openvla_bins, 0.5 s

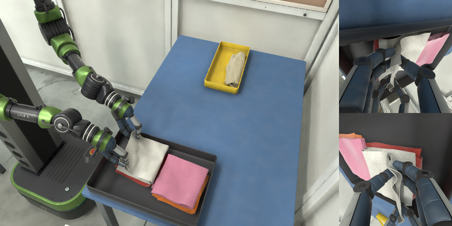R -162 168 958, 52 66 55, -77 7 64, 0, tips 0 -8 146, 12 4 148, -12 4 148. L -126 84 1013, 40 83 38, 79 -10 -60, 0, tips 0 5 146, 12 -8 148, -12 -7 148. Base. Camera 892, 0 -66 -75

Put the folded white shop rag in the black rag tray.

128 129 129 128 128 128 0 128 128 128 128 128 128 128 128 128 128 128 128 128 128 128 0 128 128 128 128 128 128 128 128 128 128 128 128
